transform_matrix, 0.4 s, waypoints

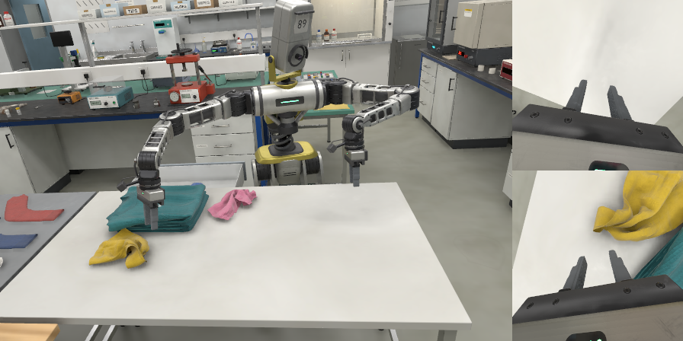R 529 -557 933, 20 -13 -97, -85 -52 -11, 41. L 438 160 939, 18 -2 -98, -98 11 -18, 39. Base. Camera 1591 -284 1571, -90 7 -42, 12 99 -8
right matrix: 0.492 -0.847 0.202 0.529 -0.843 -0.522 -0.131 -0.557 0.216 -0.105 -0.971 0.933; gripper: 0.041
left matrix: -0.116 -0.977 0.179 0.438 -0.993 0.115 -0.018 0.160 -0.003 -0.180 -0.984 0.939; gripper: 0.039
base: 0.000 0.000 0.000

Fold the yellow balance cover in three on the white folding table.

right matrix: 0.085 -0.940 0.331 0.552 -0.982 -0.134 -0.130 -0.577 0.167 -0.314 -0.935 0.897; gripper: 0.044
left matrix: -0.116 -0.977 0.179 0.438 -0.993 0.115 -0.018 0.160 -0.003 -0.179 -0.984 0.939
